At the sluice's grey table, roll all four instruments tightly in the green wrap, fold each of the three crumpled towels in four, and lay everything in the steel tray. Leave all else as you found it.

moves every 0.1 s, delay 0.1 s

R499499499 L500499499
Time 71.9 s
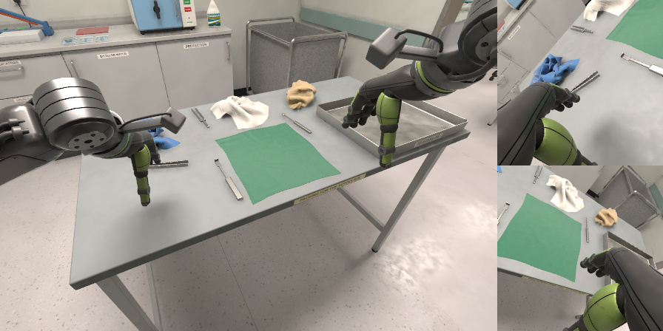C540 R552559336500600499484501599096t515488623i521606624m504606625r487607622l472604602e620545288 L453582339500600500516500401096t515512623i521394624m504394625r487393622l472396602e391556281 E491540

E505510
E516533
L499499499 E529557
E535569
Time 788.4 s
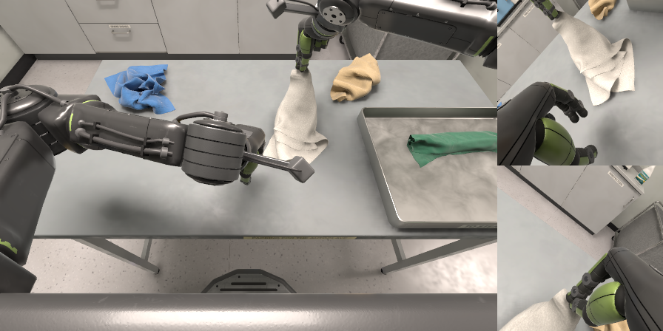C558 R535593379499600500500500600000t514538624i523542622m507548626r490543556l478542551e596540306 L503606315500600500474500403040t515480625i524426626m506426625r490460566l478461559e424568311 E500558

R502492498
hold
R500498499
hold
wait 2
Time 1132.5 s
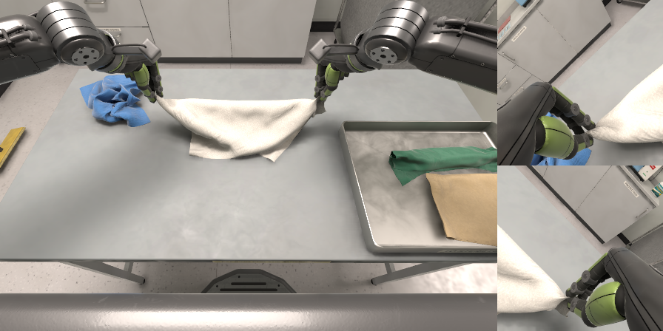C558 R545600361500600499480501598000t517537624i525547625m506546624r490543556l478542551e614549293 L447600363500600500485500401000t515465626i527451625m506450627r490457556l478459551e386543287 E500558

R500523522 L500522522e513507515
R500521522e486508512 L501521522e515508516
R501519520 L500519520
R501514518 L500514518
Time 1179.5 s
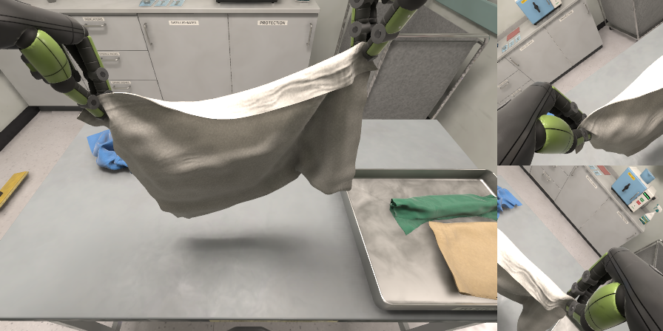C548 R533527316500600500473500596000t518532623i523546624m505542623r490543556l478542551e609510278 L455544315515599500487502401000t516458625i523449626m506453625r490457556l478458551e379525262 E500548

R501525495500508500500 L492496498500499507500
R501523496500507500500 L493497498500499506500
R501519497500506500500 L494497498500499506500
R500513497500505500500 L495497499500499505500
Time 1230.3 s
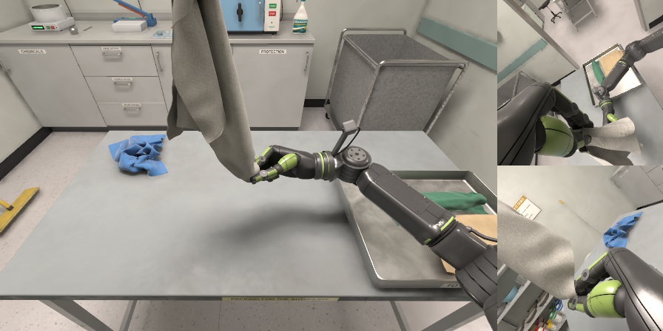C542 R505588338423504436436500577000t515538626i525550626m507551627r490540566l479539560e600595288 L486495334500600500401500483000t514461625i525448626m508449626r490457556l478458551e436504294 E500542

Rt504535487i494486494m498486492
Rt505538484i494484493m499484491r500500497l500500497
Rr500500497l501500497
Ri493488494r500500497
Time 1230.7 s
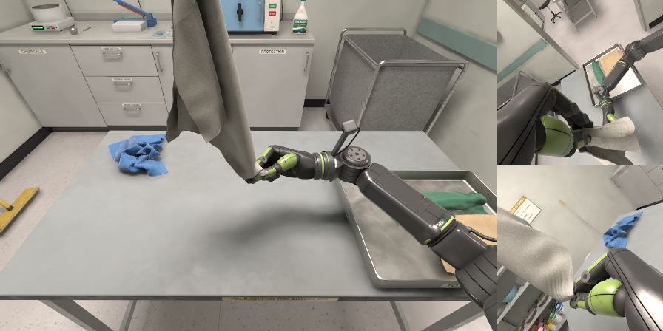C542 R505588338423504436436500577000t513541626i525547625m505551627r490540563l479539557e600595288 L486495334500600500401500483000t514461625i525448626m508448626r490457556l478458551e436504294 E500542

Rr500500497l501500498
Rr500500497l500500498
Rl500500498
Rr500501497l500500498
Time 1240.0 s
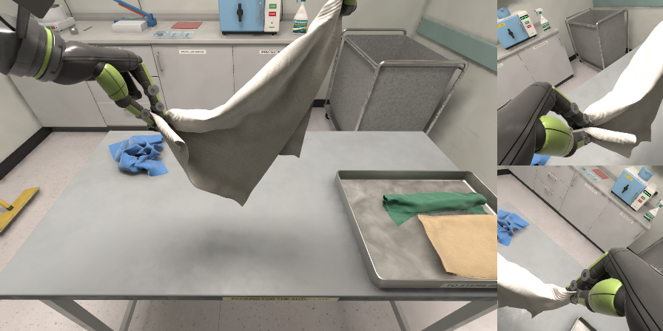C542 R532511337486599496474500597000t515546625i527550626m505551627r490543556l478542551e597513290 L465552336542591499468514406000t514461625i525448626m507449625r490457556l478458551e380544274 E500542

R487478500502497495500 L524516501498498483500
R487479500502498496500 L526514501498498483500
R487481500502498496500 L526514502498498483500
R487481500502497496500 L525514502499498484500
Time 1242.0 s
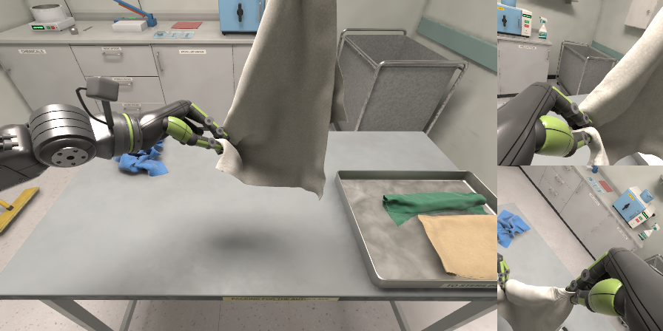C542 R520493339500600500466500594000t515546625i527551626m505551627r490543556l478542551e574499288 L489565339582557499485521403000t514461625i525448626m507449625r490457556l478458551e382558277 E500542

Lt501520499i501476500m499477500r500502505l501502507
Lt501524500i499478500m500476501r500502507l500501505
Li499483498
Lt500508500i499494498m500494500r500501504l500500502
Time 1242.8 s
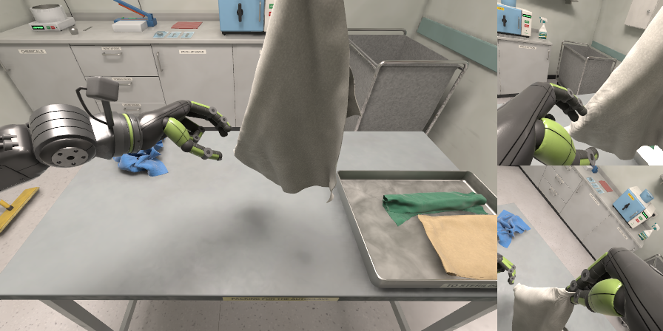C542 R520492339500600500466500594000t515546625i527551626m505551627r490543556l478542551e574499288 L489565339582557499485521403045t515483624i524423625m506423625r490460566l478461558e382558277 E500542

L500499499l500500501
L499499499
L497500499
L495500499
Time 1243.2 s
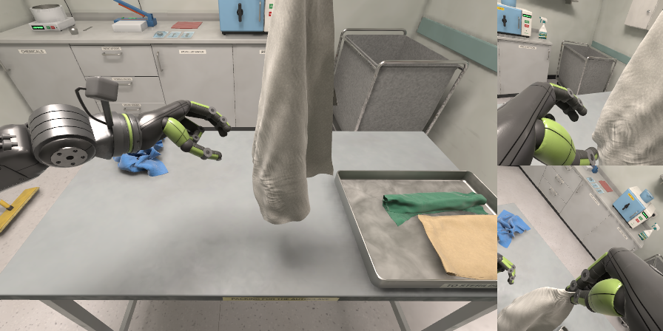C542 R520492339500600500466500594000t515546625i527551626m505551627r490543556l478542551e574499288 L489565339582557500485521403045t515483624i524423625m506423625r490460566l478461559e381558277 E500542

L491501499
L488502499
L486502499
L485502498
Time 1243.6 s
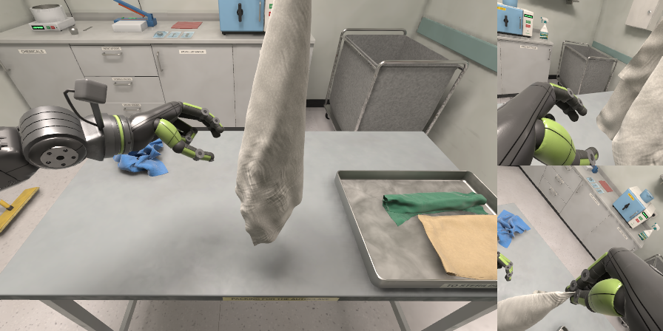C542 R520492339500600500466500594000t515546625i527551626m505551627r490543556l478542551e574499288 L485566339582557500485521403045t515483624i524423625m506423625r490460566l478461559e379558274 E500542

L484502499
L484503499
L484502499
L484502499
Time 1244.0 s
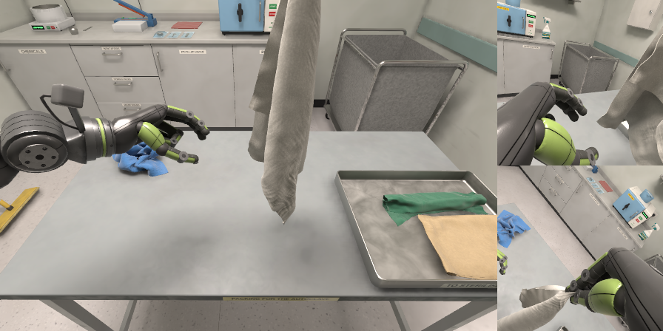C542 R520492339500600500466500594000t515546625i527551626m505551627r490543556l478542551e574499288 L477568339582557499485521403045t515483624i524423625m506423625r490460566l478461559e376558268 E500542

L486502499
L489501499
L494500499
hold
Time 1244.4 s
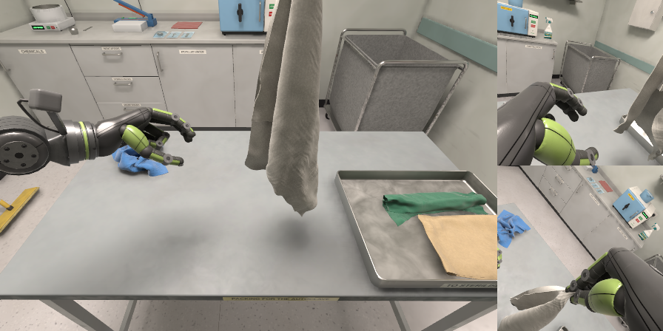C542 R520492339500600500466500594000t515546625i527551626m505551627r490543556l478542551e574499288 L471569339582557500485521403045t515483624i524423625m506423625r490460566l478461559e374558263 E500542

hold
hold
hold
hold
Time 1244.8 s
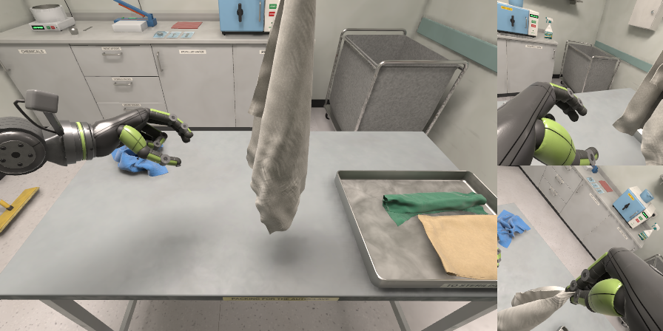C542 R520492339500600500466500594000t515546625i527551626m505551627r490543556l478542551e574499288 L470569339582557499485521403045t515483624i524423625m506423625r490460566l478461559e374558263 E500542

L502499498
hold
hold
hold
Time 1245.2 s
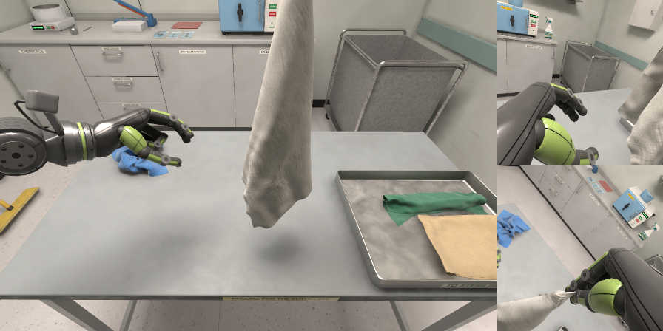C542 R520492339500600500466500594000t515546625i527551626m505551627r490543556l478542551e574499288 L471569339582557499485521403045t515483624i524423625m506423625r490460566l478461559e374558263 E500542

hold
hold
hold
hold
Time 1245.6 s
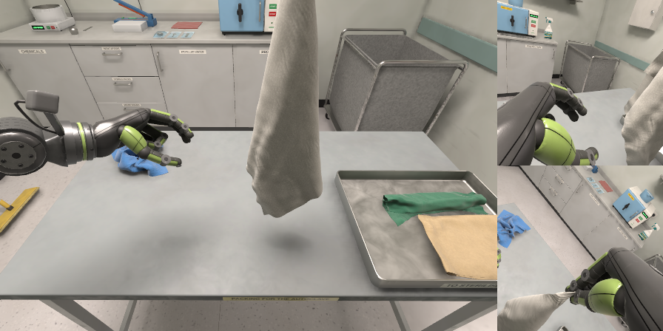C542 R520492339500600500466500594000t515546625i527551626m505551627r490543556l478542551e574499288 L471569339582557499485521403045t515483624i524423625m506423625r490460566l478461559e374558263 E500542

hold
hold
hold
hold
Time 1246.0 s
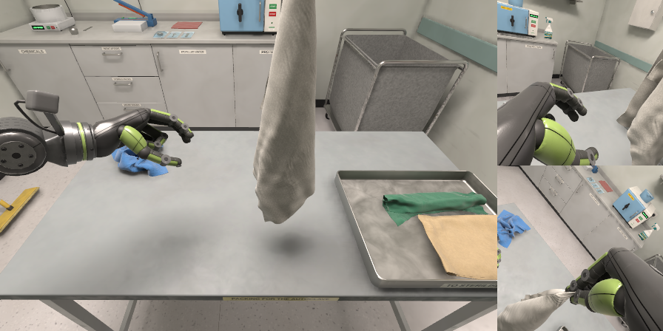C542 R520492339500600500466500594000t515546625i527551626m505551627r490543556l478542551e574499288 L471569339582557499485521403045t515483624i524423625m506423625r490460566l478461559e374558263 E500542

hold
hold
hold
hold
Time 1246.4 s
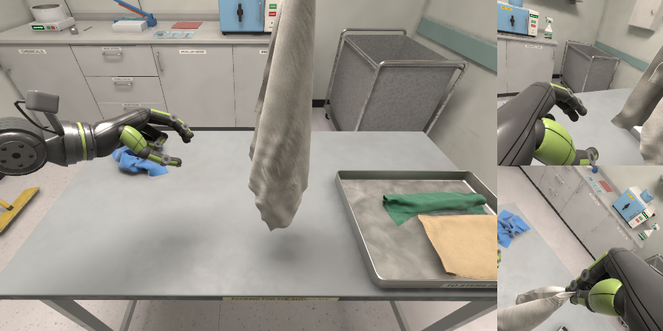C542 R520492339500600500466500594000t515546625i527551626m505551627r490543556l478542551e574499288 L471569339582557499485521403045t515483624i524423625m506423625r490460566l478461559e374558263 E500542

hold
hold
hold
hold
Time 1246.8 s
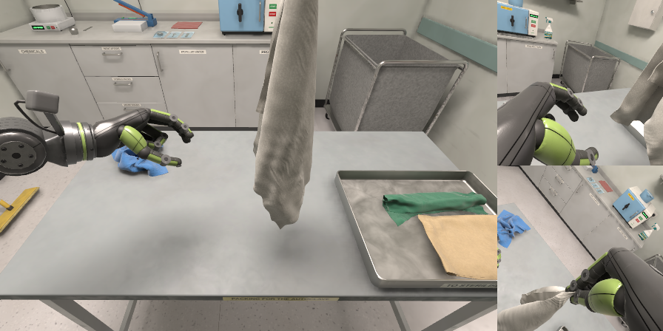C542 R520492339500600500466500594000t515546625i527551626m505551627r490543556l478542551e574499288 L471569339582557499485521403045t515483624i524423625m506423625r490460566l478461559e374558263 E500542

L503500500t500497500i500503500m500503500
L506501502499500499500t500494499i500502500m500503499e502497506
Re500498497 L511502505498500499500t500498500i500502500m500502500
L515503508497501499500t500493499i499503500m500503499r500500499l501500499
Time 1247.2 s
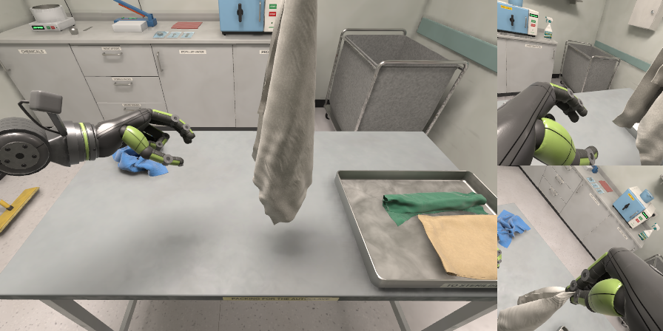C542 R520492339500600500466500594000t515546625i527551626m505551627r490543556l478542551e574499288 L472570339582557499485520403041t515481624i524425625m506425625r490460566l478461559e375558264 E500542

L519505510496501498500t500501500i500499500m500499500r500500501l501500500
L521506511495500498500i500500501m500499500r500500501
L522506511495500498500m500499501
L522505511495501498500
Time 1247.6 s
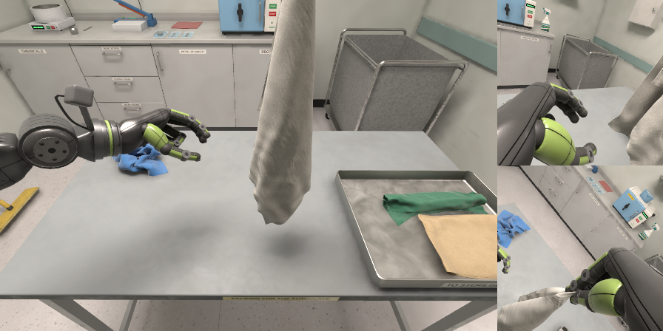C542 R520492339500600500466500594000t515546625i527551626m505551627r490543556l478542551e574498287 L479572344584555495484515402038t515479624i524425625m506426625r490460566l479461559e379559272 E500542

L522506512495501498500
L522506512495501498500r500500499
L522506511495500498500
L521506511495500498500
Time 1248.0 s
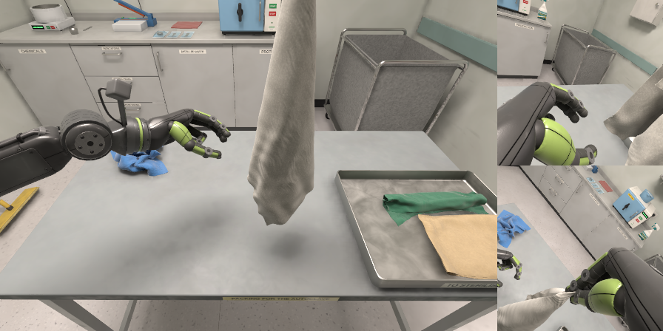C542 R520492339500600500466500594000t515546625i527551626m505551627r490543556l478542551e574498287 L489575349585551489483508402039t515480624i524426626m506426626r490460567l479461559e385561282 E500542

L519505510496500498500
L516504508496500498500
L511503506
L507501503499500499500
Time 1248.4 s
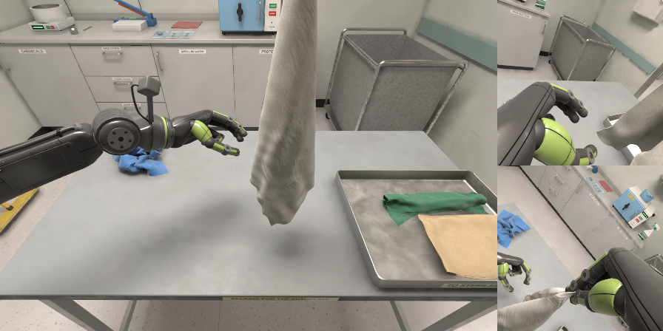C542 R520492338500600500466500594000t515546625i527551626m505551627r490543556l478542551e574498287 L497577354587548485483501402039t515480624i524426626m506426626r490460566l479461559e391563289 E500542

L504500501
L501499500500500500500
hold
hold
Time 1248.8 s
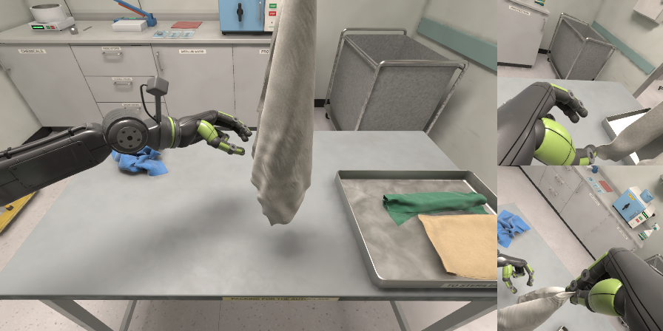C542 R520492338500600500466500594000t515546625i527551626m505551627r490543556l478542551e574498287 L498578355587547484482500402039t515480624i524426626m506426626r490460566l479461559e393563291 E500542

hold
hold
L500498498
hold
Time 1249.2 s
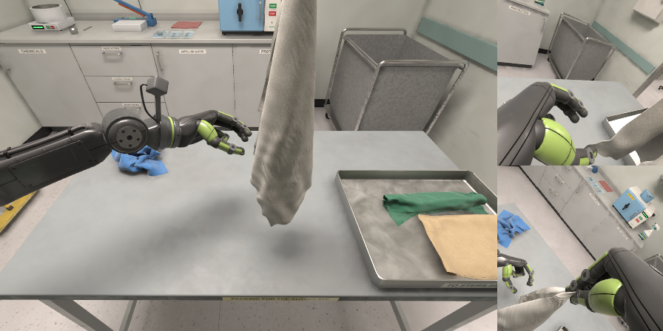C542 R520492338500600500466500594000t515546625i527551626m505551627r490543556l478542551e574498287 L498578355587547485482500402039t515480624i524426626m506426626r490460566l479461559e393563291 E500542

L500499499
L500499499
hold
hold
hold
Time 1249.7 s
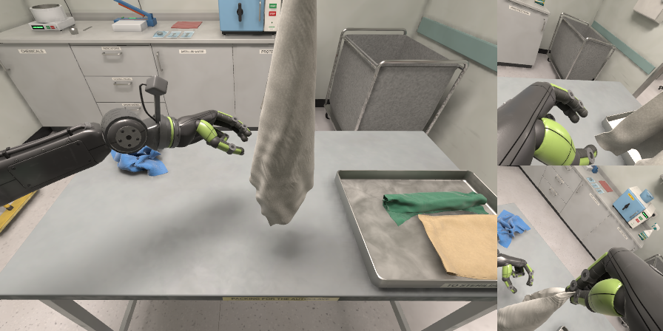C542 R520492338500600500466500594000t515546625i527551626m505551627r490543556l478542551e574498287 L498578355587547485482500402039t515480624i524426626m506426626r490460566l479461559e393563291 E500542

hold
hold
hold
hold
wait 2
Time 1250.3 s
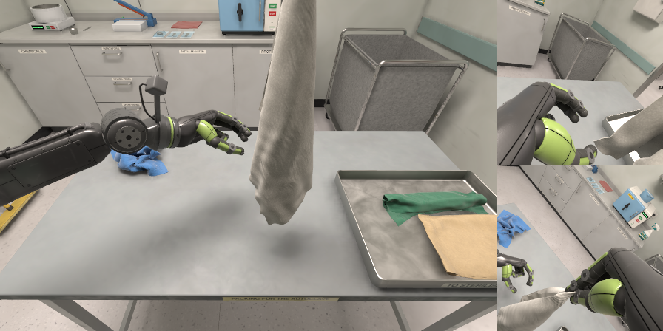C542 R520492338500600500466500594000t515546625i527551626m505551627r490543556l478542551e574498287 L498578355587547485482500402039t515480624i524426626m506426626r490460566l479461559e393563291 E500542

hold
hold
hold
hold
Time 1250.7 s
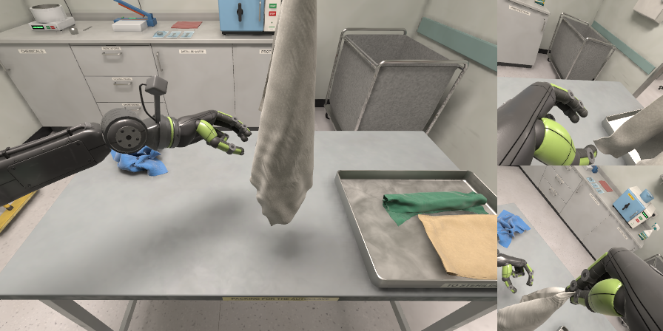C542 R520492338500600500466500594000t515546625i527551626m505551627r490543556l478542551e574498287 L498578355587547485482500402039t515480624i524426626m506426626r490460566l479461559e393563291 E500542

hold
hold
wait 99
L501500499500502500500
L502500500500504500500
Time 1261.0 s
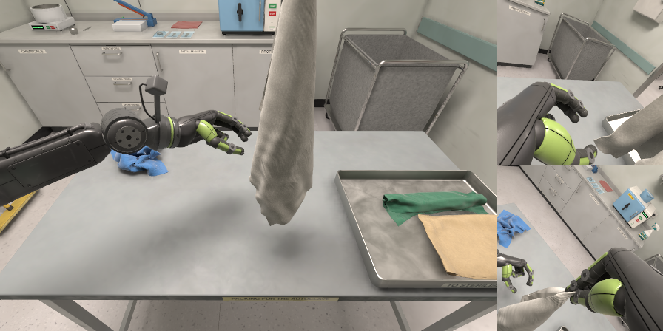C542 R520492338500600500466500594000t515546625i527551626m505551627r490543556l478542551e574498287 L498578355587547484482500402039t515480624i524426626m506426626r490460566l479461559e393563291 E500542

L504502500500508500500
L506503500500512500500
L508503500500514500500
L509503500500515500500e519511513
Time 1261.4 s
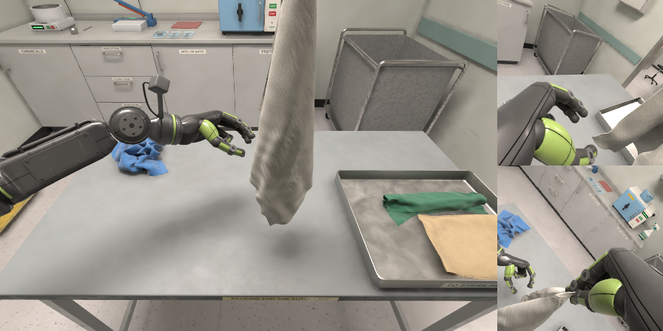C542 R520492338500600500466500594000t515546625i527551626m505551627r490543556l478542551e574498287 L500579355584547472468500405039t515480624i524426626m506426626r490460566l479461559e396568293 E500542

L509504499501515500500
L508504499501513500500
L508504497500509500500
L508503496500505500500
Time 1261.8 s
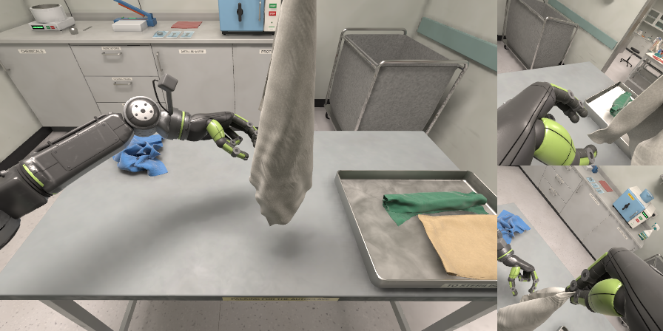C542 R520492338500600500466500594000t515546625i527551626m505551627r490543556l478542551e574498287 L503582354576547456450500414039t515480624i524426626m506426626r490460566l479461559e404572298 E500542

L507503495
L507503495500501500500
L506503495
L505503496
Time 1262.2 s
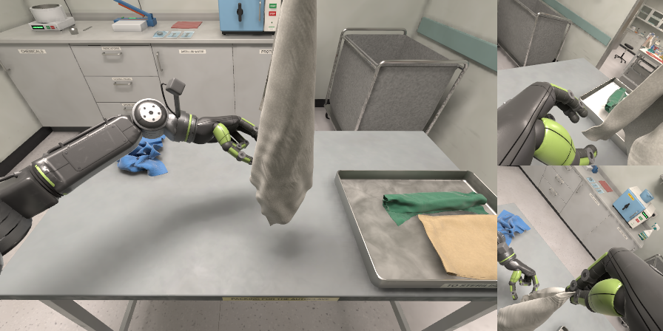C542 R520492338500600500466500594000t515546625i527551626m505551627r490543556l478542551e574498287 L506583352575546453447500416039t515480624i524426626m506426626r490460566l479461559e407574299 E500542

L504501496
L503500497
hold
hold
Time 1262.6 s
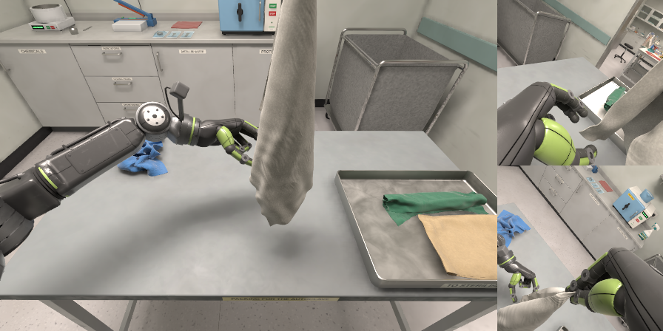C542 R520492338500600500466500594000t515546625i527551626m505551627r490543556l478542551e574498287 L508584352575546453447500415039t515480624i524426626m506426626r490460566l479461559e407574299 E500542

hold
Lt500496501i500507500m500506500
hold
Lt500496500i500507499m500506499
Lt500495500i500507500m500506500
Lt500495500i500507500m500505500
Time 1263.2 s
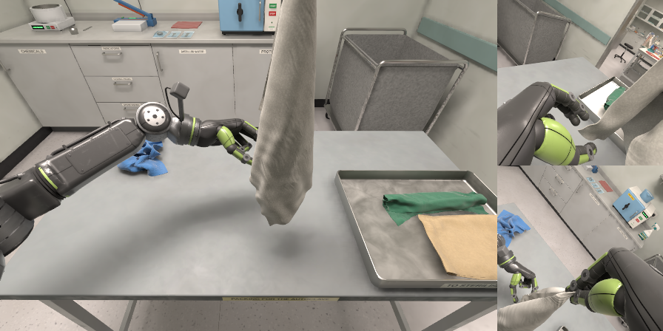C542 R520492338500600500466500594000t515546625i527551626m505551627r490543556l478542551e574498287 L508584352575546453447500415030t515477625i524432626m506431625r490460566l479461559e407574299 E500542

Lm500505500
Lt500495500i500507500m500505500
Lt499495500i500507500m500505500
Lt499495500i500507500m500505500
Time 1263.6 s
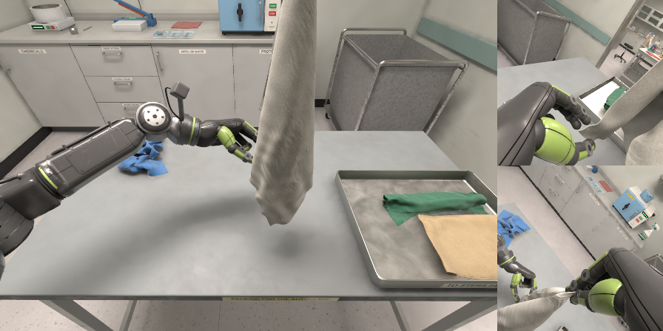C542 R520492338500600500466500594000t515546625i527551626m505551627r490543556l478542551e574498287 L508584352575546453447500415018t516472625i524440626m506438625r490460566l479461559e407574299 E500542

Lt500495500i500507499m500505500
Lt500494500m500505500
Lt500494500m500505500
Lt500494500m500506500
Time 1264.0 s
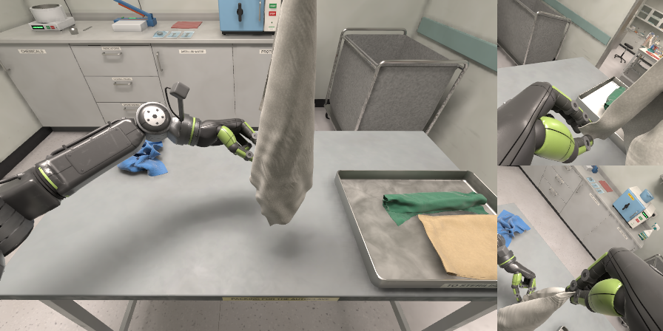C542 R520492338500600500466500594000t515546625i527551626m505551627r490543556l478542551e574498287 L508584352575546453447500415004t515465625i524449625m506444626r490460566l479461559e407574299 E500542

Lt500494500i500504500m500506500
Lt500493499m500506499
Lt500493499i499505499
Lt500492499
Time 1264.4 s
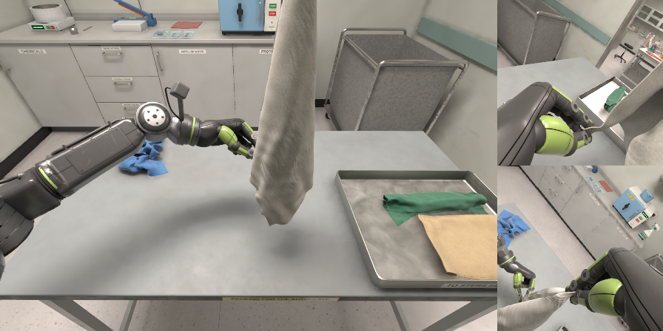C542 R520492338500600500466500594000t515546625i527551626m505551627r490543556l478542551e574498287 L508584352575546453447500415000t515461625i525449626m506450626r490460566l479461559e407574299 E500542

Lt501488496i497505498m499505497
Lt503477491i496511496m499511495r500500497l500500498
Lt504468484i495516493m498515491
Li495516493r500500497l500500497
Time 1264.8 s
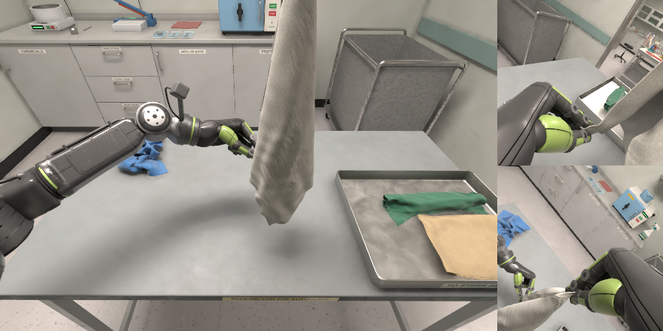C542 R520492338500600500466500594000t515546625i527551626m505551627r490543556l478542551e574498287 L508584352575546453447500415000t514459625i524449626m507452625r490460565l479461559e407574299 E500542

Lr500500497
Lr500500497l501499498
Lr500500497l501499498
Lt504470486r500500497l500499498
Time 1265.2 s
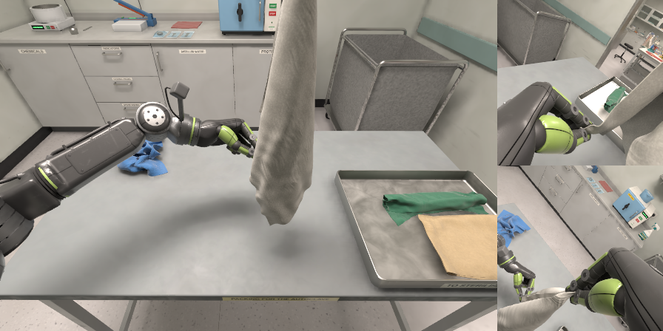C542 R520492338500600500466500594000t515545625i527550626m505550626r490543556l478542551e574498287 L508584352575546453447500415000t515457625i524450626m506453625r490460561l479460556e407574299 E500542

Ll500500498
Lr500499497l500500498
Ll500499498
hold
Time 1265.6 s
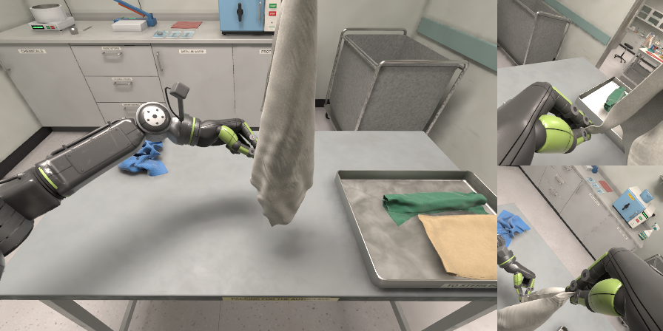C542 R520492338500600500466500594000t515546625i527550626m505550627r490543556l478542551e574498287 L508584352575546453447500415000t515457625i524450626m506453625r491460558l479459553e407574299 E500542

Lr499499499l500499499
hold
Lr499498499l500500499
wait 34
R501500498500501500500 L498496498501499501500
R502502498 L494493498502499503500
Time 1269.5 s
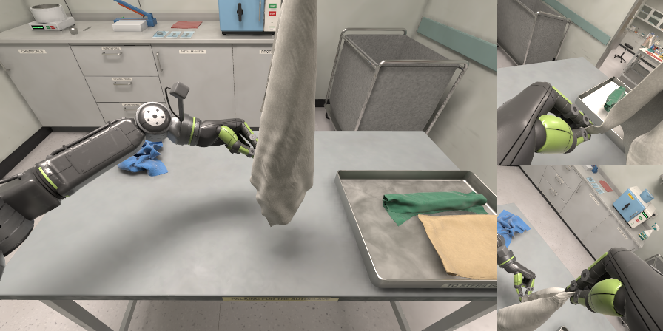C542 R520492338500600500466500594000t515546625i527550626m505550627r490543556l478542551e574498287 L508584352575546453447500415000t515457625i524450626m506453625r490457556l478458551e407574299 E500542

R504505498500501500500 L489488497503498505500
R505507499500501500500 L485483495503497506500
R506509499500502500500 L481478494504496508500
R506510498500502500500 L478476494504496509500
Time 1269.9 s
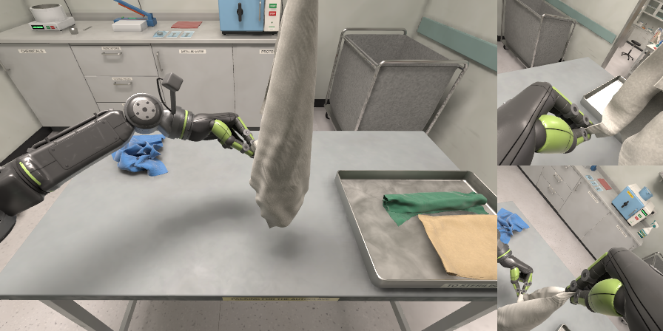C542 R521495338500600500467500595000t515546625i527550626m505550627r490543556l478542551e576499288 L503580351573553457449500414000t515457625i524450626m506453625r490457556l478458551e403569298 E500542

R507510498500502500500 L477475494505496510500
R507511499500502500500 L477475494505495510500e485472490
R508511499500502500500 L477474494505495510500
R508511498500502500500 L477475494505496510500
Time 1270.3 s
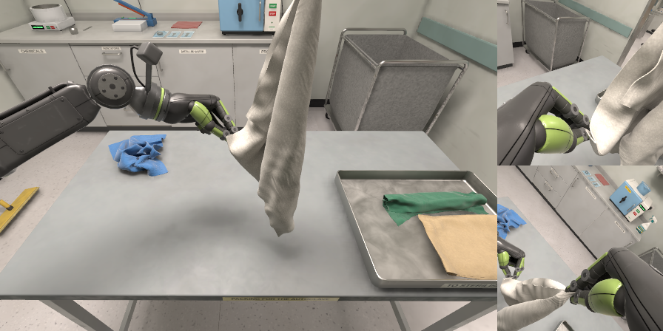C542 R524499338500600500470500595000t515546625i527550626m505550627r490543556l478542551e581502289 L494571349568564465455499411000t515457625i524450626m506453625r490457556l478458551e395558293 E500542

R507511499500502500500 L477475494505496510500
R507511499500502500500 L478475494504495510500
R507514499500502500500 L478476493504495511500
R508516498500502500500 L477478493505495512500
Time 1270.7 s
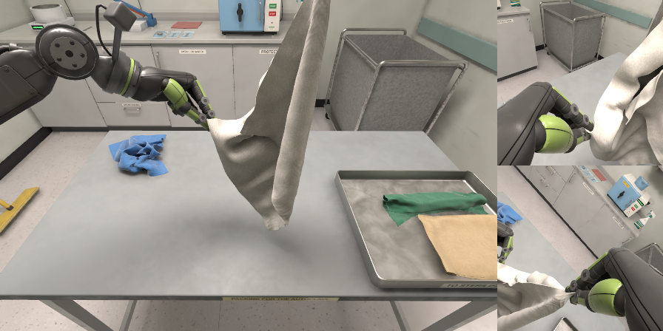C542 R527505338500600500473500596000t515546625i527550626m505550627r490543556l478542551e586506289 L482560347559577476463499407000t515457625i524450626m506453625r490457556l478458551e391549289 E500542

R509520498499503501500 L478480493504495513500
R509523499500503501500 L478482492504494514500
R509526500500503500500e517513499 L479484492504494515500
R508527499500503500500 L479484493504494515500e500479493
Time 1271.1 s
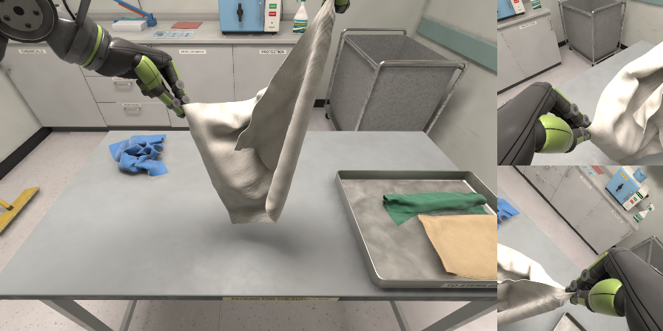C542 R530514338500600500477500597000t515546625i527550626m505550627r490543556l478542551e593511290 L471552345545588486471499404000t515456625i524450626m506453625r490457556l478458551e388541285 E500542

R508528499500503500500 L479484492503494515500
R508528499500503500500 L479485492503493516500
R508528499500503500500 L479486492504493516500
R508527500500503500500 L479486492504494515500
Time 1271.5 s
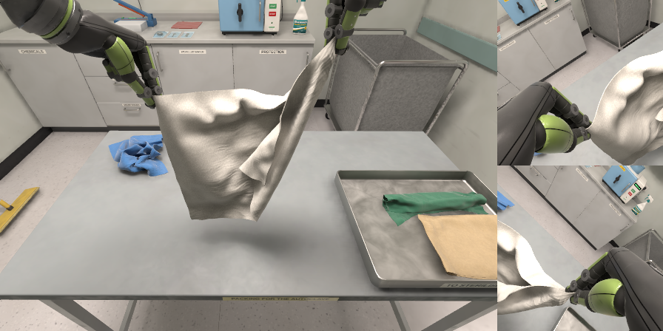C542 R533526338500600500481500598000t515546625i527550626m505550627r490543556l478542551e600517290 L461546343524597494481499402000t515456625i524450626m506453625r490457556l478458551e388533282 E500542

R508524499500503500500 L482487493503495513500
R506520499500503500500 L485488494502495512500
R504514499 L489492496502497509500
R503508499500501500500 L493495497501498505500
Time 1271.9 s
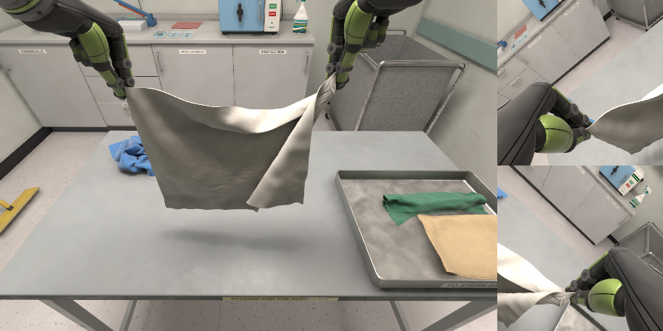C542 R537537338500600500486500599000t515546625i527550626m505550627r490543556l478542551e605523289 L452541340505600500489500401000t515456625i524450626m506453625r490457556l478458551e389527280 E500542

R502503499
L499498499500500501500
L500499499
R500499499
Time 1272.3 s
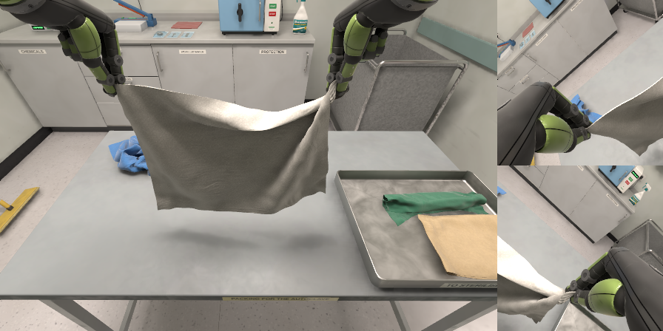C542 R537540338500600500487500599000t515546625i527550626m505550627r490543556l478542551e606524289 L450540340500600501491501400000t515456625i524450626m506453625r490457556l478458551e389526280 E500542

hold
hold
R500499499
R499499499
